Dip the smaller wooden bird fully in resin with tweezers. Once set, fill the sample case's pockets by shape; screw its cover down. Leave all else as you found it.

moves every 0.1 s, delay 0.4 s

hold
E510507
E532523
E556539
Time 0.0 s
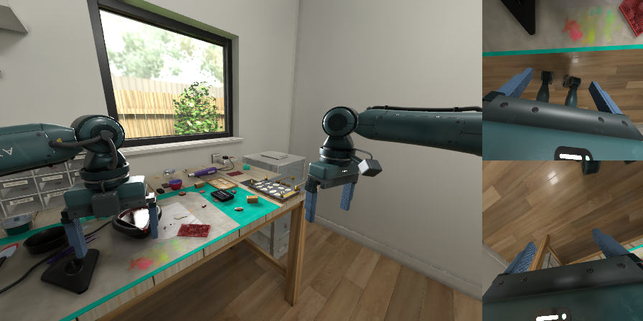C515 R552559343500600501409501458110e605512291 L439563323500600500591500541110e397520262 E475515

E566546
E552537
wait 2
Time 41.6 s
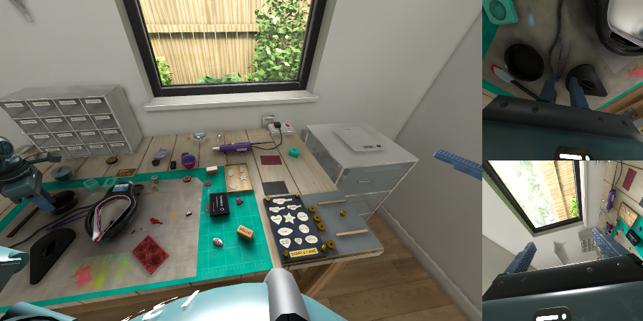C540 R583532309446501584502600501110e624529189 L349616334500600500562500421027e368543264 E511540

R501543473498482472500e501510502
R509545474495484472500e502513503
R517544476493486473500e502509502
R523544478492488474500e502508503
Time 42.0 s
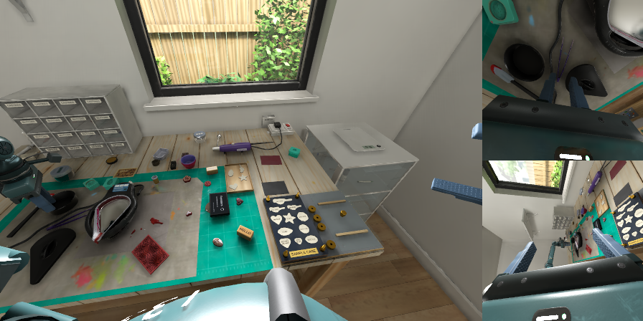C540 R575544297426521564539591515110e624535187 L349616334500600500562500421027e368543264 E511540

R527541479491490474500e502509503 Le500502499
R531536480490492475500e502509503 Le500499500
R535531481490494476500e502508503 Le500497500
R536527482490496478500e501506503
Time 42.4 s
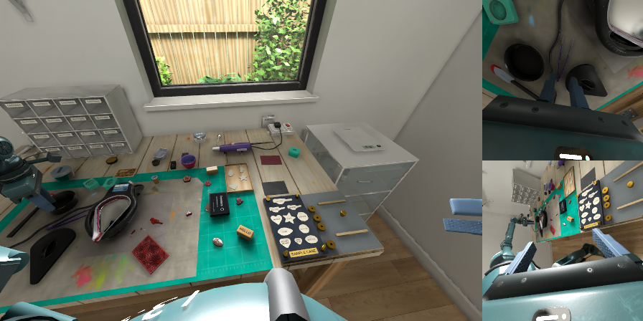C540 R580563286430556543569570521110e624539188 L349616334500600500562500421027e368543264 E511540

R536522483489498479500e501506504
R535517484490499481500e501507505
R533512486491500482500e501505505
R531510486491500484500e501504503
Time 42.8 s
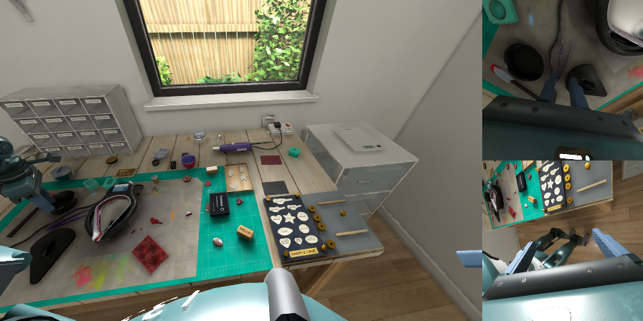C540 R594578278452583527587544521110e625543189 L349616334500600500562500421027e367543264 E511540

R527507488492501486500e501503503
R524505489493502488500e501503504
R520503490494501490500e500503501
R516501492495501492500e501502503
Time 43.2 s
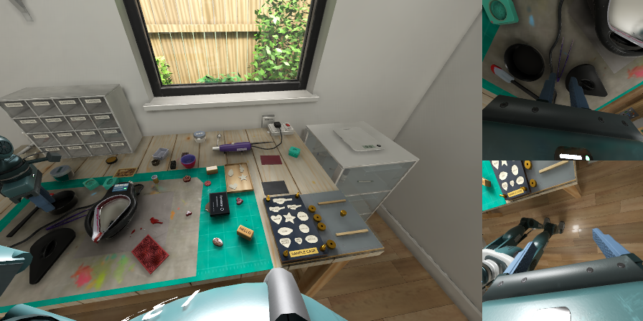C540 R609585271477596513596521517110e625546190 L349616334500600500562500421027e367543264 E511540

R513500494496501493500e501500503
R509501496497501495500e501503502
R505499498499501497500
R502500499
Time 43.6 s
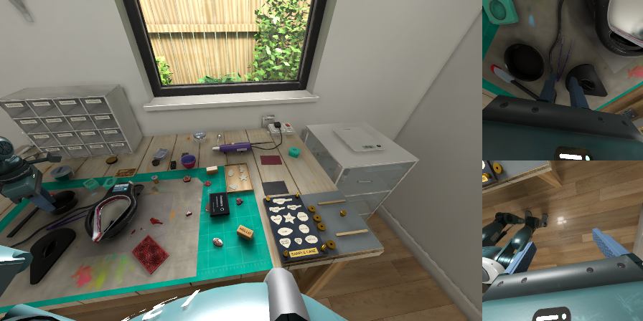C540 R619588266494600504599506513110e626548191 L349616334500600500562500421027e368543264 E511540

hold
hold
hold
L498500498500493501506
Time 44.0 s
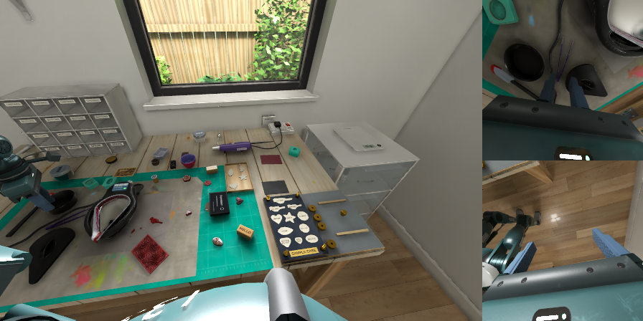C540 R622586265500600500599500511110e626547191 L349615334500600500562500421027e367543264 E511540

L496501495500484501500
L493502492500475500500
L492502490500469500500
L491502488500465501500
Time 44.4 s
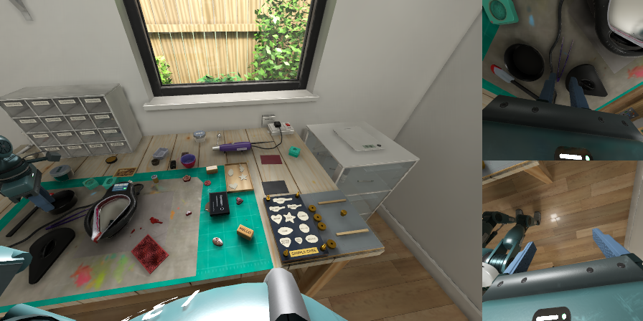C540 R622586265500600500599500511110e626547191 L349615334500600500563500422027e367543264 E511540

L491503488500464501500
L491503488500464501500
L490503488500464500500
L491503488500464500500
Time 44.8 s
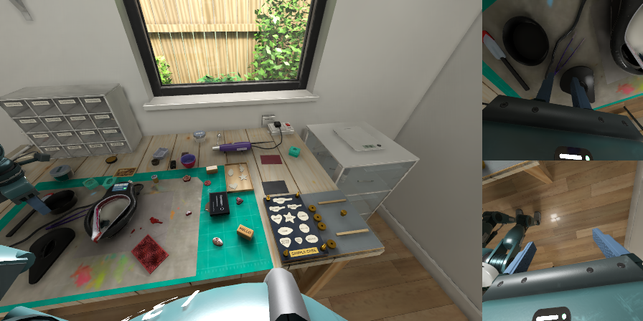C540 R622586265500600500599500511110e626547191 L345616330500600500588500453033e367542262 E511540

L490503487499464501500
L491502488499464501500
L491502489500464501500
L490503488500463501500
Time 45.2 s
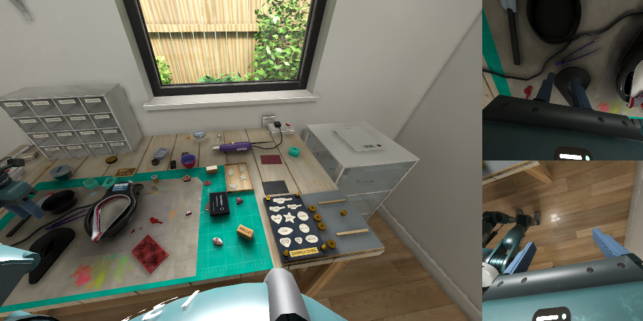C540 R622586265500600500599500511110e626547191 L341617325500600501600500506033e366541258 E511540

L490503487500464500500
L491503488500464500500
L491503488500464501500
L491502488500464501500
